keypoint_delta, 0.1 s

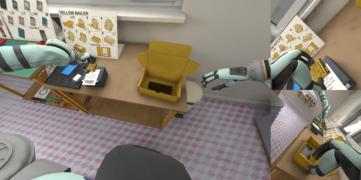R 273 358 221, -16 99 7, -90 -17 39, 24, tips 12 21 104, 18 57 105, 3 58 105. L -264 401 391, 0 100 0, -12 0 -99, 28, tips 12 -12 91, 13 -68 92, 5 -38 53. Base. Head 14 45. Camera 1243, -5 86 51, 100 6 0

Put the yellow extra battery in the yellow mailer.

R500500500500500500500500500t500500500i500500500m500501501 L552499495502499515501499485t500490498i501510497m500500500 B500500500 E499500
